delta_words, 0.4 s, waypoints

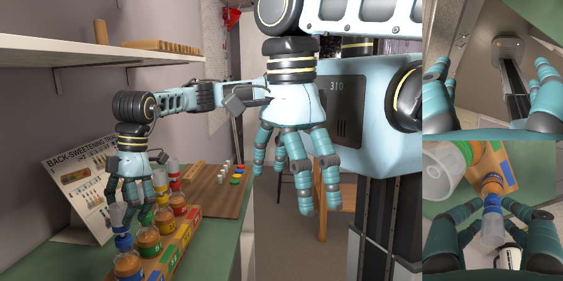R -189 275 510, -15 97 -17, 75 0 -66, 24, tips 18 -20 131, 19 20 131, -19 22 131, -19 -22 131. L 100 154 351, 0 100 0, -26 0 96, 112, tips 19 66 131, 19 -66 131, -19 -66 131, -19 66 131. Base. Camera 485, -2 25 97, 100 6 0

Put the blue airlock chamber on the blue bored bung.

R left 1 down 1 tipaway 1 tipright 1 open 42t500479500i500521500m500485492r500515492 L left 3 down 1 near 1 tipaway 0 B500500500
